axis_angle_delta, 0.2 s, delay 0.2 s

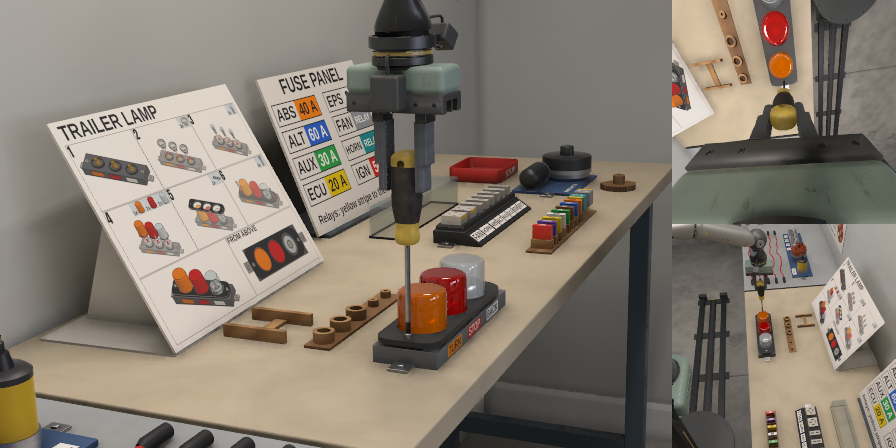R 365 -422 206, 0 0 -100, 6 100 0, 31. Camera 1404 18 425, -87 -44 -23, -44 90 -4

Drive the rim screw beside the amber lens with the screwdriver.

position: 0.0 0.1 0.3; rotation: 0.06 0.05 -1.00 4.0; gripper: 2.3
